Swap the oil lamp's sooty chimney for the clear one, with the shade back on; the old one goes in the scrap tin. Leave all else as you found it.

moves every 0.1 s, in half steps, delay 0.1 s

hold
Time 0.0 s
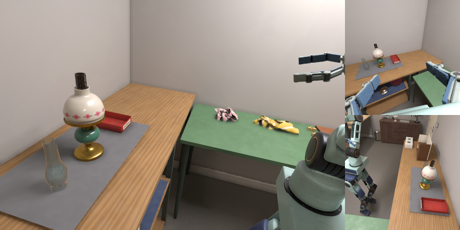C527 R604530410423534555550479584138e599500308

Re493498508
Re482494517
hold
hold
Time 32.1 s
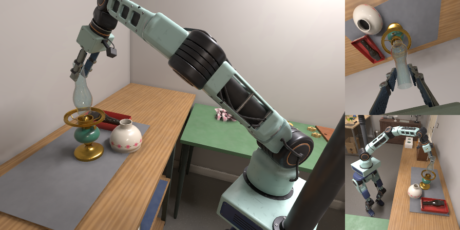C527 R422557428450585518466500406039e516520354

hold
R498508503
R497520510
R497528510e489514498
R499528506
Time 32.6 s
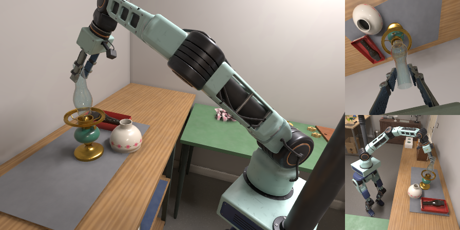C527 R422560429450585518465500406039e515522354

R499528502
R500526500
R500524500
R500520500
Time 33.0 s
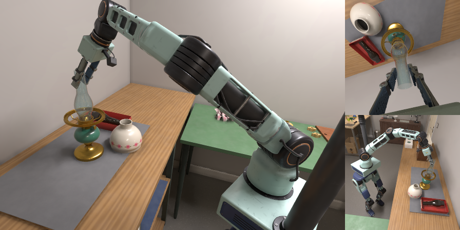C527 R422566430450585518466500406039e514523352

R500512500
hold
hold
R500502500500500500529
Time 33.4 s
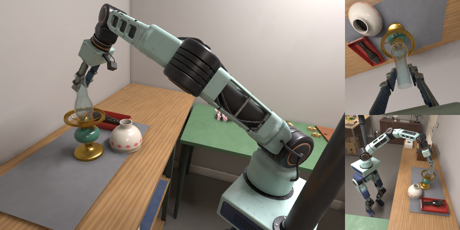C527 R422568430450585519465500406039e514524352

hold
hold
hold
R500500500
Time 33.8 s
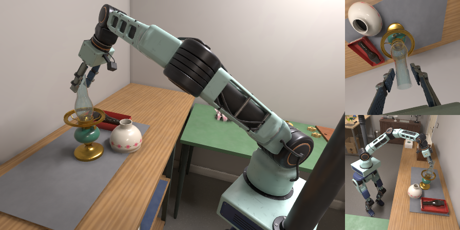C527 R422568430450585519466500406067e514524352

hold
R501500498500500500506
R509500496
R523498493500500500525
R544494485
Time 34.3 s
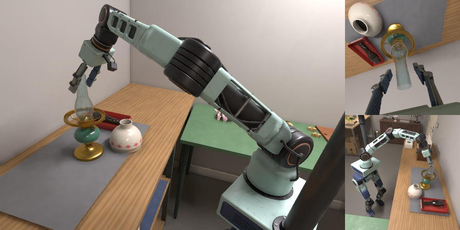C527 R423568429450585519465500406076e515522349

R567492477500500500534
R582498480500502500500
R590508491498506499518e541476452
R586526517498510499500e527486467
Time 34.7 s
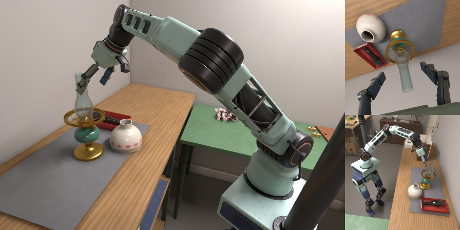C527 R439568425450584519465500406116e525516338

R578540540500514500510e514494485
R571548552500516500500e504498498
R566552554501516498507e497502505
R560558552501516498500e489506510
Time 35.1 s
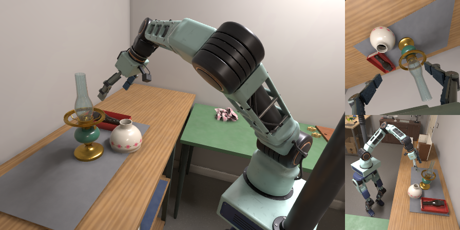C527 R456577433451584524455500411131e526515337

R552566550500514500503e485510514
R537578543500512500500e477516519
R519588535500508500500e470524522
R500592523e466530522
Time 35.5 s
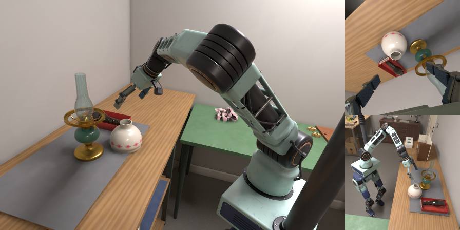C527 R466592443453584528447499415138e522518341

R488592516501502498500
R480574514
R477556514
R479536511
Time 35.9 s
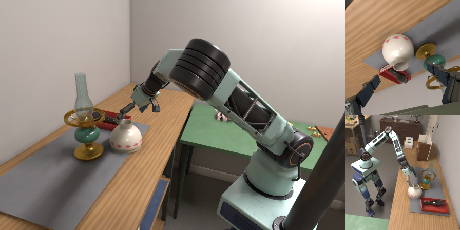C527 R464609447454584529446500416138e516523345

R486524508
R493512503
hold
hold
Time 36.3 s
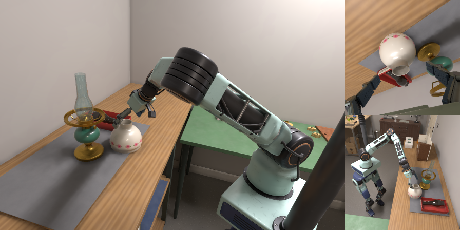C527 R461615449454584529446500416138e513527347

hold
R497504505500500500460
R494508510500500500460
R494510513500500500460
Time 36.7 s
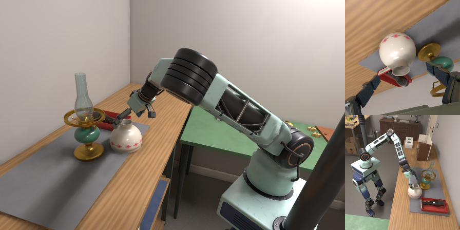C527 R460616450454584530446500416138e512528349

R494510513
hold
R499502502500500500460
R502500501500500500460
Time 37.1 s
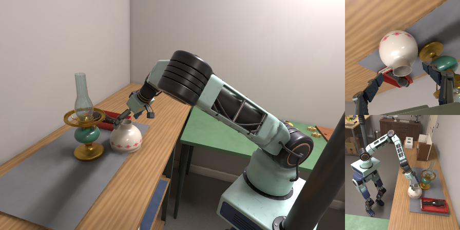C527 R460617451454584529446500416108e511529350

R502500501500500500460
R500500500500500500460
R500500500500500500460
R500500500500500500460
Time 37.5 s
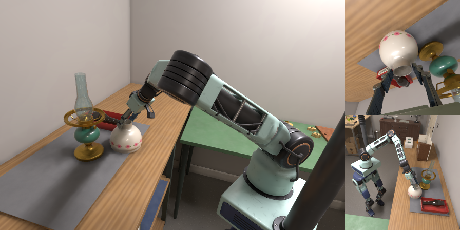C527 R460617451454584529446500416056e511529350

R500500500500500500490
R500500500500500500490
R500492500500500500490
R500480500
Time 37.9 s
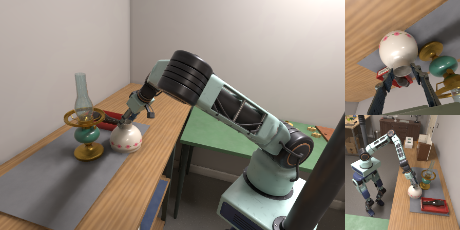C527 R460617451454584529446500416056e511529350

R502454501
R502426501
R501404498
R501394498e525468489
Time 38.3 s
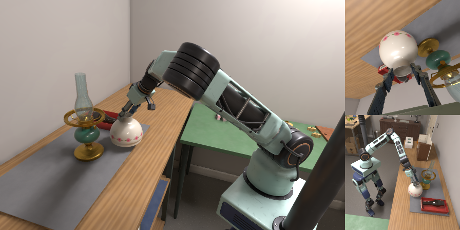C527 R460603451455584529446500416056e515523349

R503390499
R500386500
R500386500
R502386501502500501500e520474502
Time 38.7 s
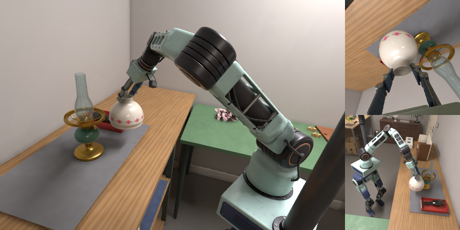C527 R460579451455584529446500416056e521516348

R502386501e517478506
R500388500e518476513
R500388500e519476519
R502388501
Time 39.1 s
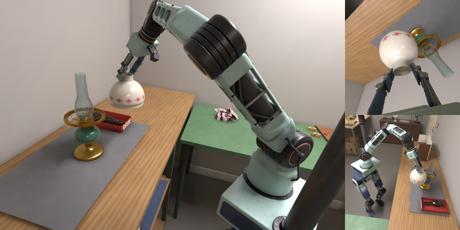C527 R460557451455584529446500416056e523512350

R495390497
R486392492501498503500
R469400481502494501500
R449412469502490501500
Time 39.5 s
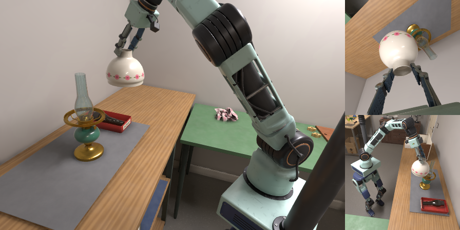C527 R456531450454584528447500415056e528507359

R429434459501488503500
R415458451501486503500
R406480446501484503500
R403500444501484503500
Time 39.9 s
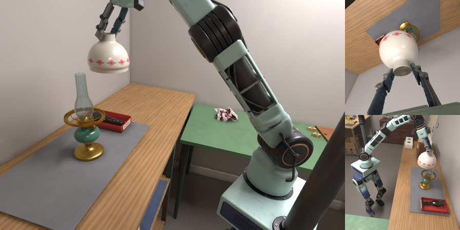C527 R438521440452585524456500410056e525509371

R413528450501486503500
R427556458501488503500
R447576468499490502500
R474586482
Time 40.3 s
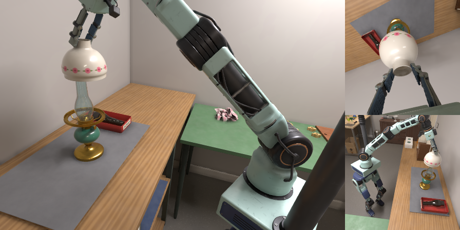C527 R422532431449584519464500407056e519515370

R494574494500498500500e485520440
R501550498e489516461
R502526501e496508484
hold
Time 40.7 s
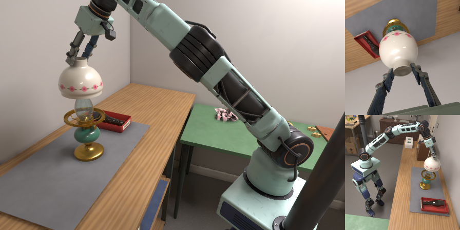C527 R421545430449584519464500407056e517518361

hold
hold
hold
R500508500
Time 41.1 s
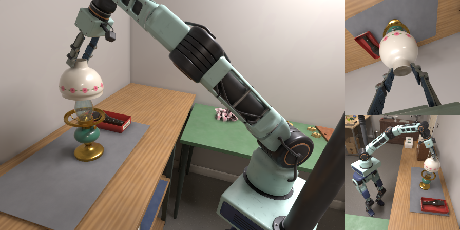C527 R421545430449584519464500407056e517518361

R498522499
R497540498
R497554498
R498560499
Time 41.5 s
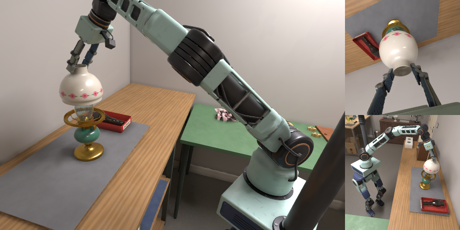C527 R421553430449584519465500406056e516520357

R501562498
R501554498
R500542500
R502532501
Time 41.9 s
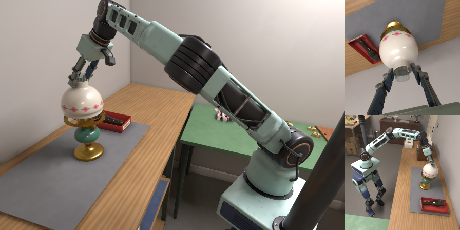C527 R421566430449584519464500407056e514523352

R503526499500500500500
R501520498
R500516500
hold
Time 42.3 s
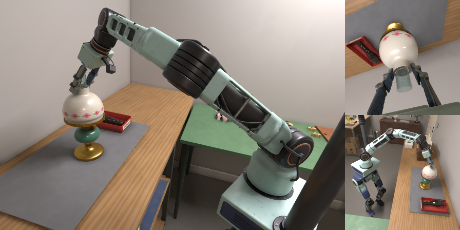C527 R421571430449584519464500407056e514525351

R500502500
R498502499
hold
R498504499500500500526
hold
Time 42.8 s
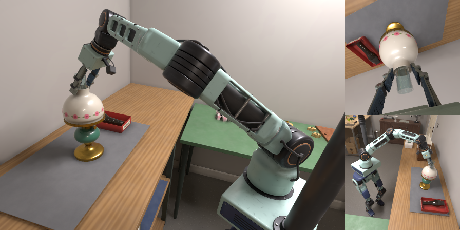C527 R421571430449584519464500407056e514524351

hold
hold
hold
hold
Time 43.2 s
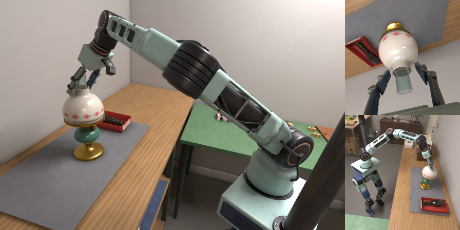C527 R421571430449584519464500407082e514525351

R500498500500500500507
R505492499
R512482496500500500527
R523464493
R533448487500500500528
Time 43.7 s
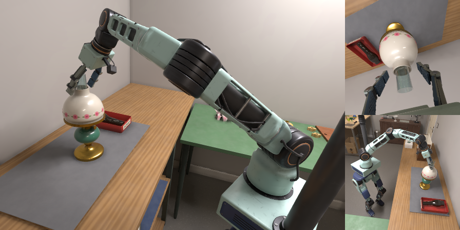C527 R423569429449584519464500407106e516522349

R548440482
R563442477500500500518
R574450474e546466458
R580460471501500498504e548470454
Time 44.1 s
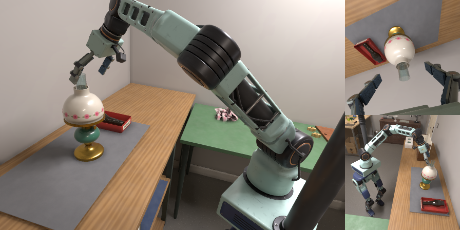C527 R432558426448583519465500406133e522516345

R572468473499500497500e548472459
R563474477e540478468
R542484485
R525490489
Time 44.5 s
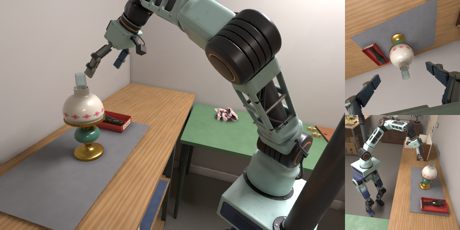C527 R449549419448583519465500406137e534509334

R512496496
hold
hold
hold
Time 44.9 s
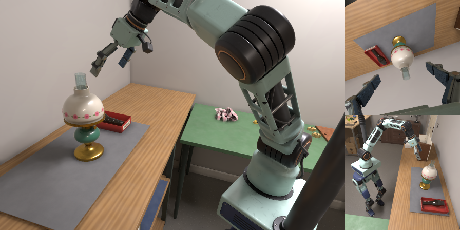C527 R451548418449584519465500406137e535508334

hold
hold
hold
hold
